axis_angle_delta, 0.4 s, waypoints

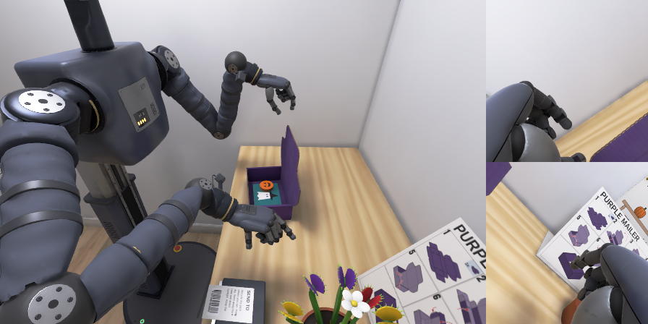R 492 -163 152, 35 -11 -93, 93 14 34, 71, tips 15 -12 123, 16 105 124, 6 44 76, -10 39 70, -21 39 62. L 498 237 347, 34 3 -94, -94 -8 -35, 18, tips 15 -23 125, 15 -70 125, 6 -43 74, -10 -40 66, -22 -39 60. Base. Camera 519 -534 660, -19 80 -57, 98 20 -4

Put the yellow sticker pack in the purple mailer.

right position: 0.0 -1.1 1.3; gripper: 6.2; thumb: 0.0 0.5 0.1; index: -0.1 -1.0 0.2; middle: 0.0 0.0 -0.2; ring: 0.0 0.1 -0.4; little: 0.0 0.1 -0.2
left position: 0.0 0.0 0.0; gripper: 1.8; thumb: 0.0 0.0 0.0; index: -0.1 0.0 0.0; middle: -0.1 0.0 0.0; ring: 0.0 0.0 0.1; little: 0.0 0.0 0.0
base: 0.0 0.0 0.0
